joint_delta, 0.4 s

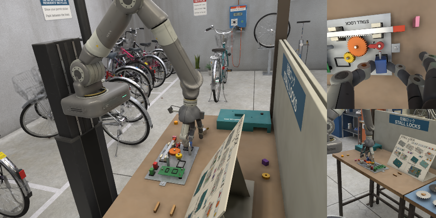R joints -3 40 16 118 -41 38 -57, 485 99 44, -6 -13 -99, -2 99 -12, 21, tips 0 -24 175, 30 94 176, 0 20 178, -30 95 176. Torso joints 852. Base. Camera 874 -759 599, -47 80 -38, 88 47 -10

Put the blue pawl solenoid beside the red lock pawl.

R497506499495499499502485t500508497i500501500m500488495r500500500 B500500500
